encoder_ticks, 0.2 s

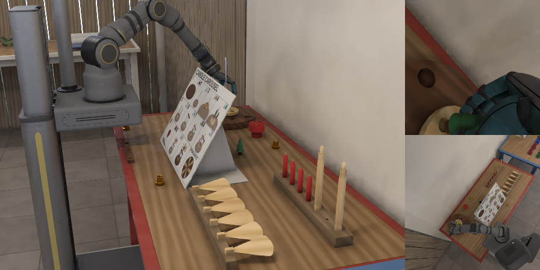R joints -30 54 1 81 -58 43 84, 559 183 84, -7 -25 -97, 96 -26 0, 15, tips 13 24 104, 20 52 105, 5 51 105. Torso joints 594. Base. Camera 19 -1608 594, 22 92 -34, 97 -24 -2
1703,2657,2058,2970,1385,2539,3009,15,13,24,104,20,52,105,5,51,105,594,0,0,2048

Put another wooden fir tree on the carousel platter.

1697,2655,2051,2980,1375,2524,3031,0,14,35,101,19,47,104,5,47,103,594,0,0,2048
